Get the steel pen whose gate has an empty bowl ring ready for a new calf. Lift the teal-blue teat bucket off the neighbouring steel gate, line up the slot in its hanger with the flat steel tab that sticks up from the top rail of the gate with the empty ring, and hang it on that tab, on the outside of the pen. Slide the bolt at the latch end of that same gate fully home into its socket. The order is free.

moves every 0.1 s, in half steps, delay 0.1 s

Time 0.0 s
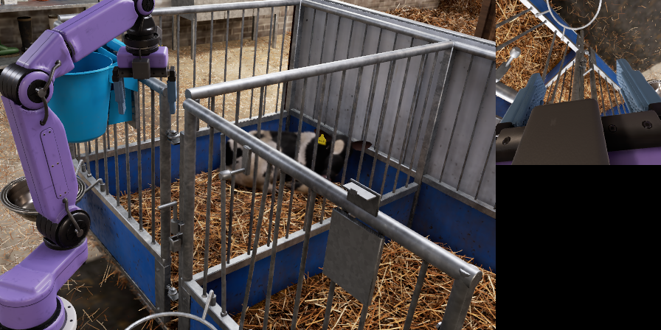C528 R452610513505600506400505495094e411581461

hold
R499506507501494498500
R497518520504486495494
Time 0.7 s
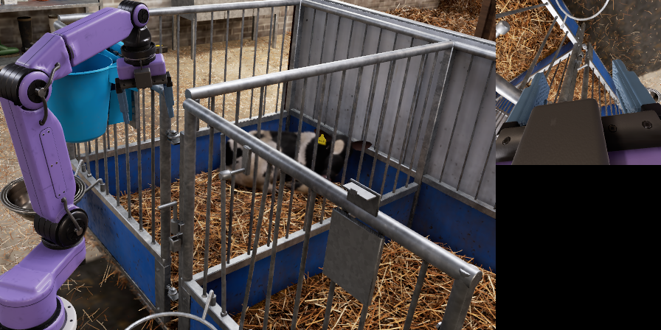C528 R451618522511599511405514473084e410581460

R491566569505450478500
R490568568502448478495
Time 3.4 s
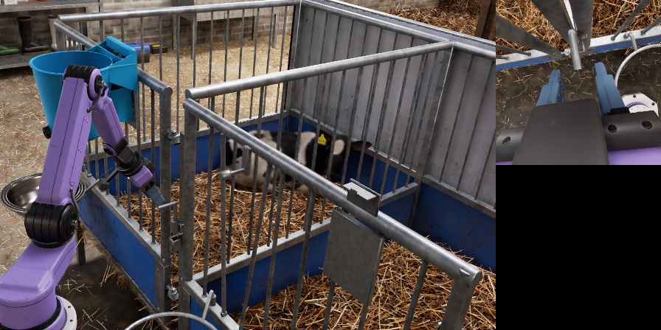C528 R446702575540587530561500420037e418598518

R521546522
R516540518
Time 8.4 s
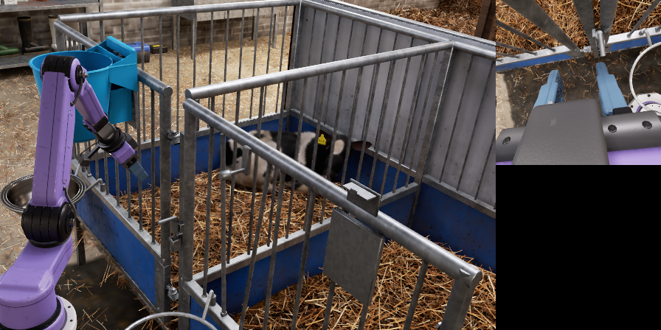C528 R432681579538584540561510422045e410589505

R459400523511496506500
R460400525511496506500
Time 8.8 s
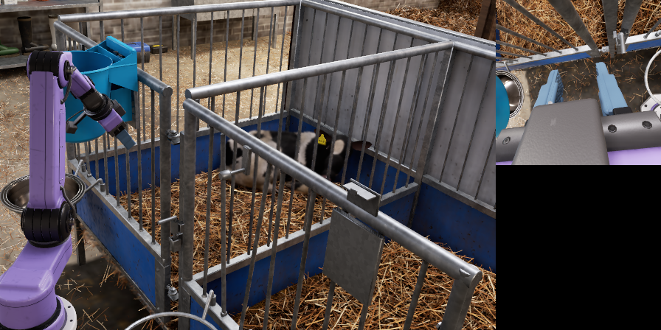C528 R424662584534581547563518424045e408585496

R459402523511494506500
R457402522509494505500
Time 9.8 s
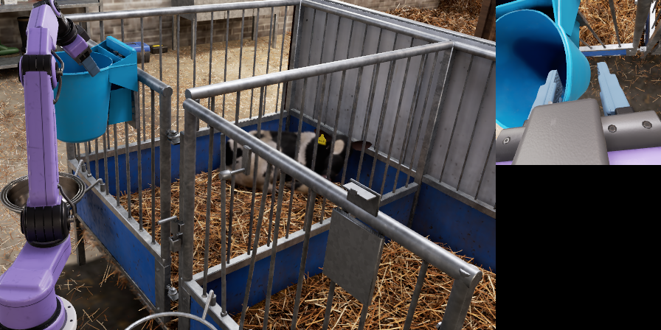C528 R396618604523577560572528437048e399591507

R493506515
R499500504
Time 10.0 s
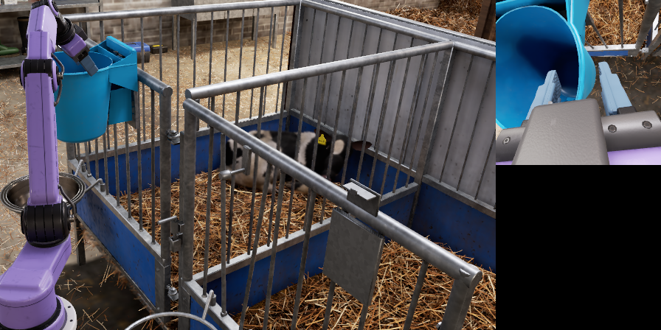C528 R394619608523577559573527437051e398594511

hold
hold
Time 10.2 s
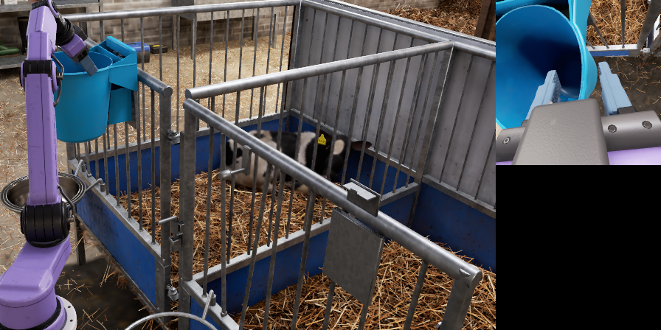C528 R394619609523577560573527437051e398594512

R500500500
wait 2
R504512508498500496496
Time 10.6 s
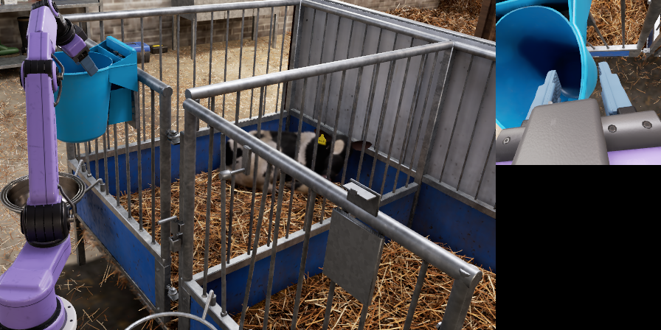C528 R394619609523577560573527437051e398594512

R509524515495500493491
R512534520491500493500
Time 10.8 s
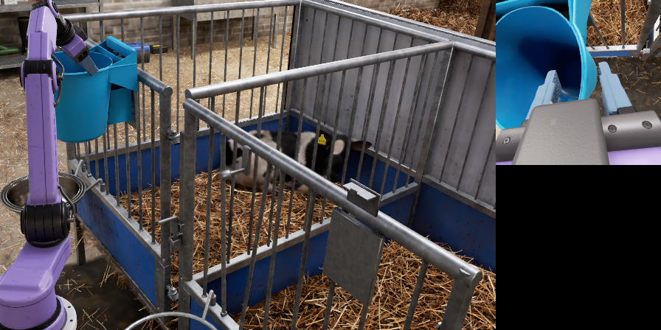C528 R394620609524577559573526437051e397595513

R514540524489500491487
R516542525489500491500
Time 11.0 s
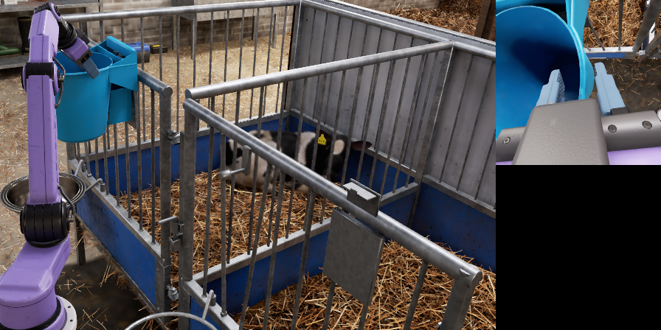C528 R396624611526578557574522437042e397598516

R516540525489500491497
R513534523491500493500
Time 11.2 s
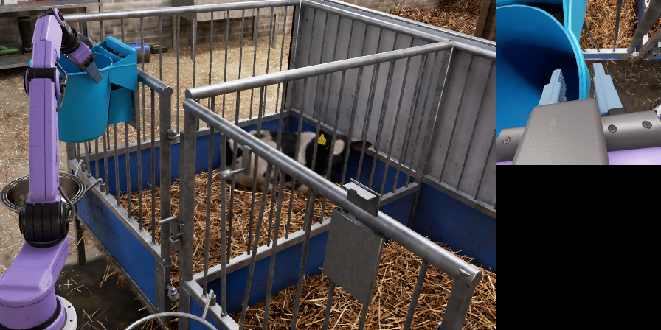C528 R398628614528580553575517436038e396602521

R509526517494500495500
R505514509
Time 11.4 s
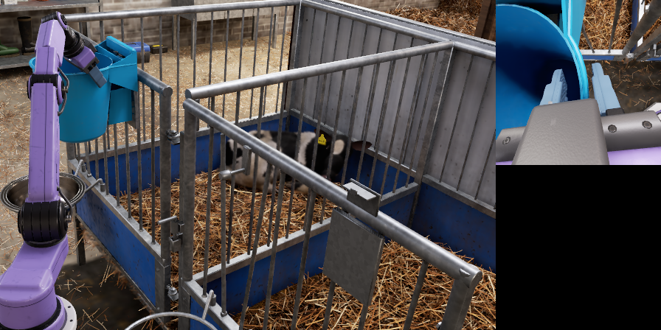C528 R399632617530581550575512435035e395607525

hold
hold
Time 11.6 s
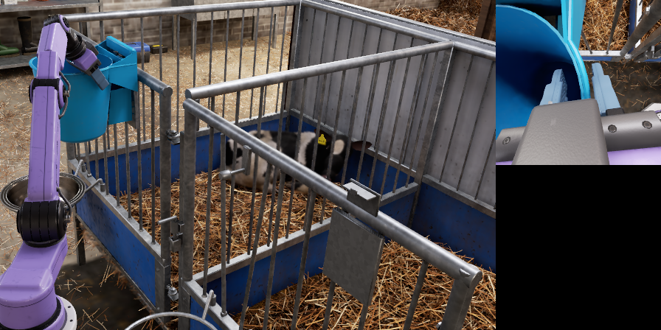C528 R400634618531581549575511435035e395609527

R498500499500500500465
hold
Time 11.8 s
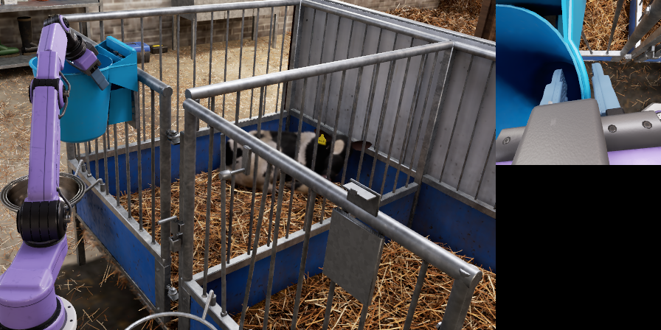C528 R400634618531581549575511435035e395609527

R500500500
hold
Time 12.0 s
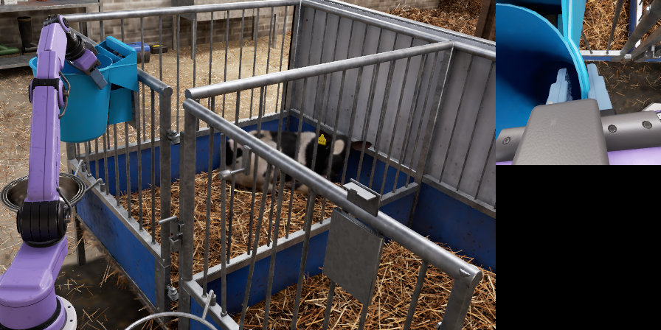C528 R400634618531581549575510435010e395609527

hold
hold
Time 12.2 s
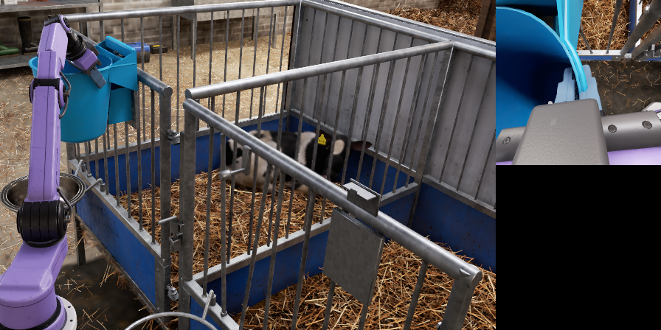C528 R400634618531581549574511434008e395609527

hold
R497496500502498501500
R497490500503500502500
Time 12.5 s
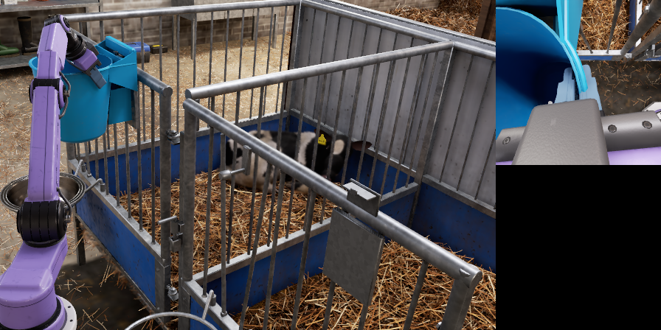C528 R400634618531581549574511434008e395609527

R496484502506502505500
R496480502509504507500
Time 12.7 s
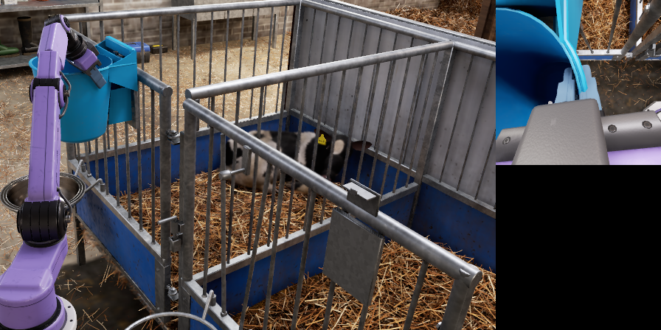C528 R400634618531582549574512433008e395609527

R498478503511504506500
R499480504511504506500
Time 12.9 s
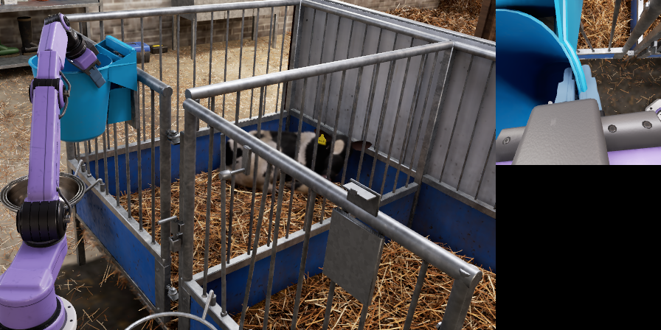C528 R400633617530582549572514432008e395609527

R500486503e510498497
Re508500499
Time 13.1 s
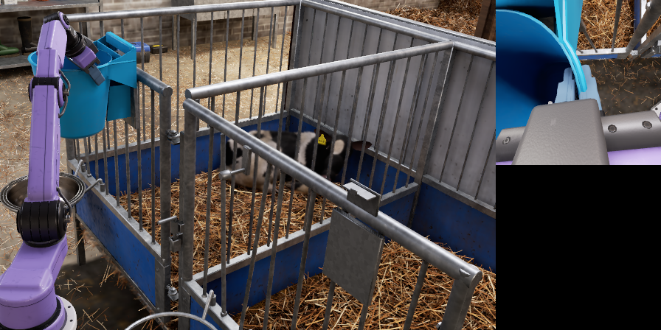C528 R399631618529581551571517432008e396608526

hold
hold
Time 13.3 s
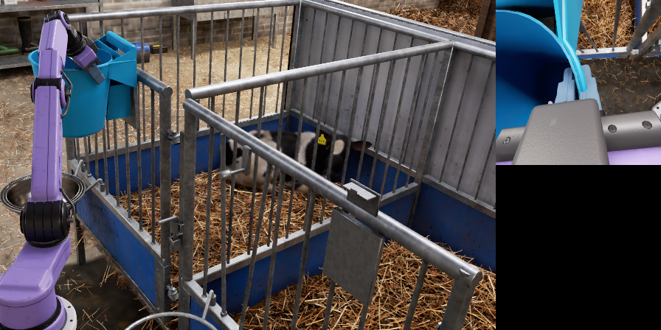C528 R399631617529581551571518432008e396609527

R486492492504500501500
R472492481503498500500
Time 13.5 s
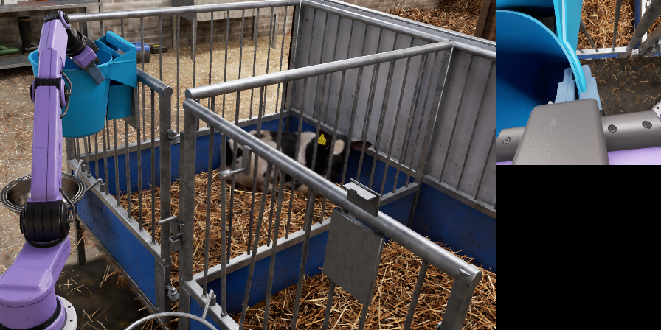C528 R399631617529581551571518431008e396608527

R467490471502496497500
R474482465502496497500
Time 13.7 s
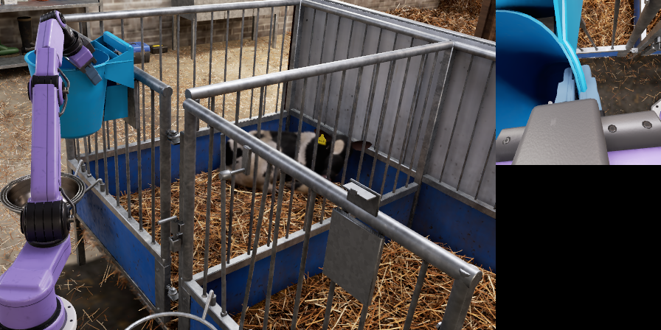C528 R396631615529581551571517432008e395606524

R499468453503492500500
R527458443502490501500
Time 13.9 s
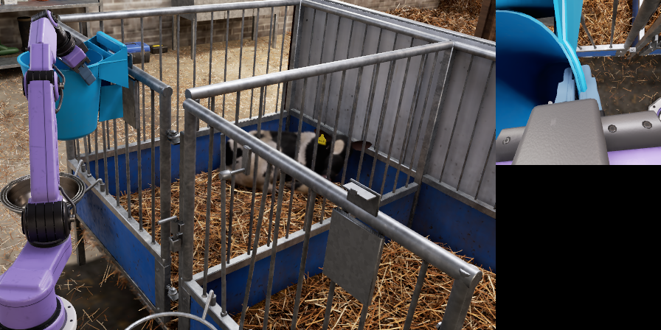C528 R394630612530581551572516432008e395602520

R549448434499492502500
R554444428499492502500
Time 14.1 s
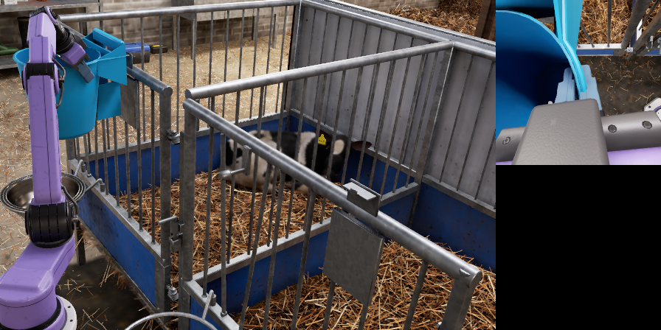C528 R395626607529581552575515435008e399595512

R561444426502492501500
R564446425502492501500
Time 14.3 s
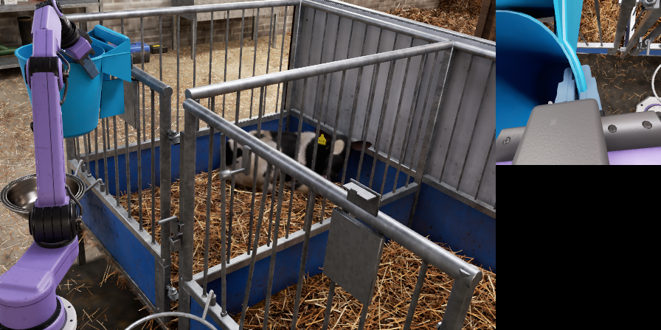C528 R402619597526582551577514438008e404589504

R565450427500492500500
R568452426503494500500
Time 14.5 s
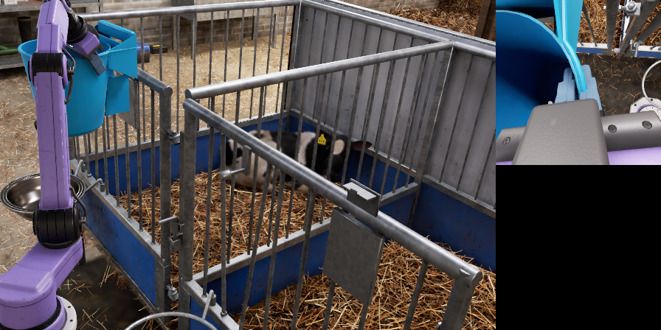C528 R409614588524582552580514441008e409585495

R568454426504496501500
R568458426502496501500
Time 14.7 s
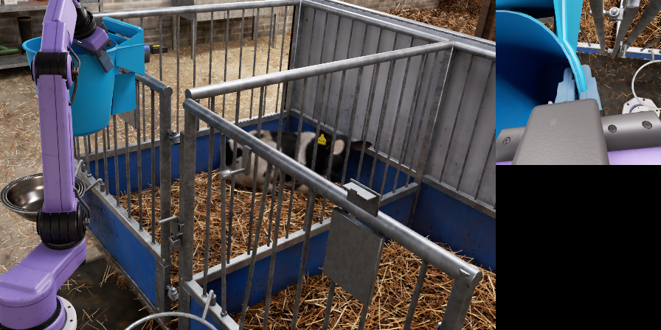C528 R416609580523582553581513443008e414582487

R569462425502496501500
R572464422
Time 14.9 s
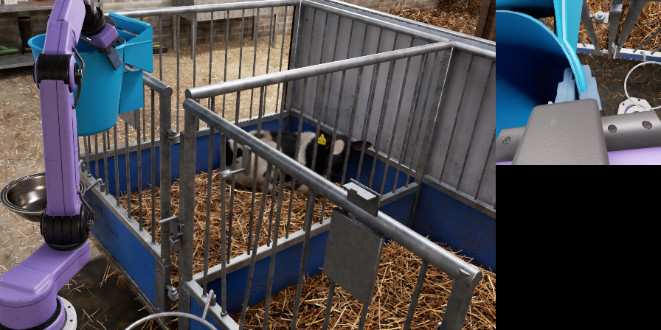C528 R423604572522582553582513445008e418581479

R572468422504498501500
R572472422
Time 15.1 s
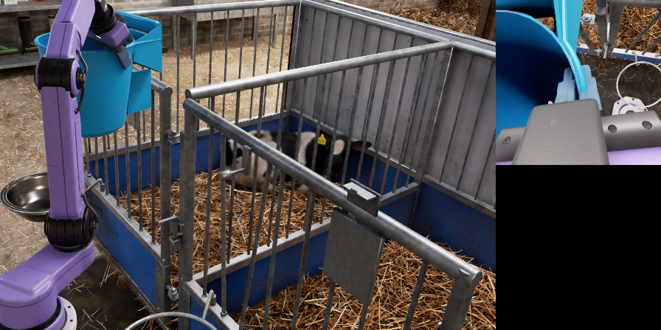C528 R431601563521582553583514446008e422580470

R572476422
R572478422
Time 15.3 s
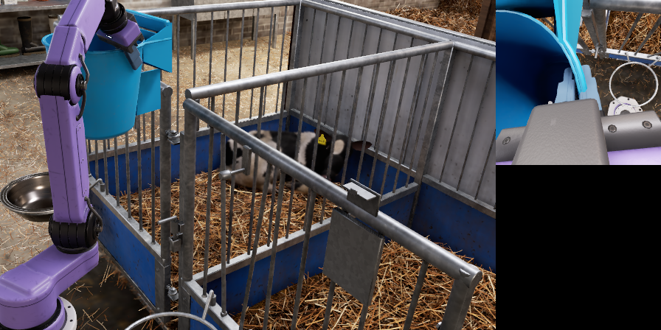C528 R439598554521582554584514447008e424580462

R572482419
R571484416
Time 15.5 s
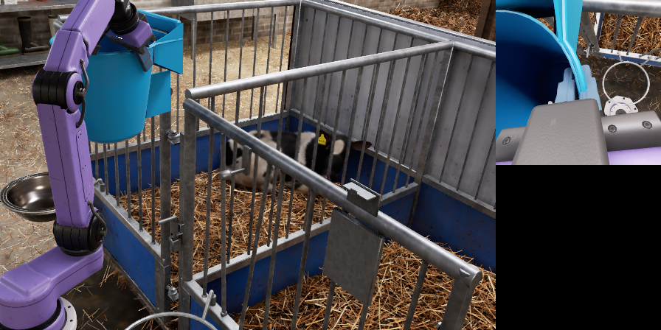C528 R447596545521582554584514447008e426581455

R571488416504504501500
R571490416
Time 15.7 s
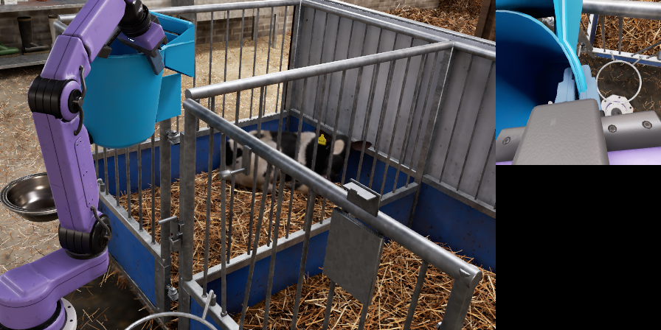C528 R455594536521582554584514447008e426581449

R570492415502506501500
R565496414502506501500
